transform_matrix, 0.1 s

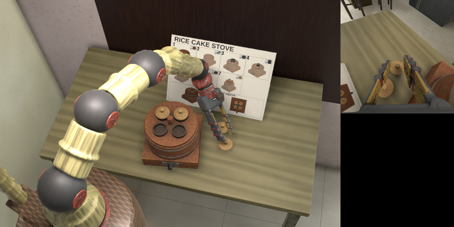R 629 -178 855, -33 -62 -71, -93 33 14, 38. Base. Camera -142 -547 2368, 41 34 -85, 53 -84 -8
matrix: -0.151 -0.933 -0.328 0.629 -0.710 0.333 -0.620 -0.178 0.687 0.139 -0.713 0.855; gripper: 0.038
base: 0.000 0.000 0.000

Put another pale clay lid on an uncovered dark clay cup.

matrix: -0.151 -0.933 -0.328 0.625 -0.711 0.333 -0.620 -0.182 0.687 0.139 -0.713 0.846
